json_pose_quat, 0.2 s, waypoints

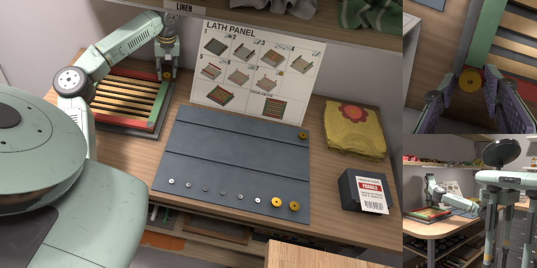R 832 19 880, 1 0 -100, -40 91 -1, 38. Base. Camera -45 -306 1682, 62 12 -77, 28 -96 8
{"arm": {"position": [0.832, 0.019, 0.880], "rotation": [0.003, -0.207, 0.978, -0.002], "gripper": 0.038}, "base": [0.000, 0.000, 0.000]}

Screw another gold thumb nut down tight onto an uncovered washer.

{"arm": {"position": [0.830, 0.016, 0.894], "rotation": [0.004, -0.209, 0.978, 0.001]}}
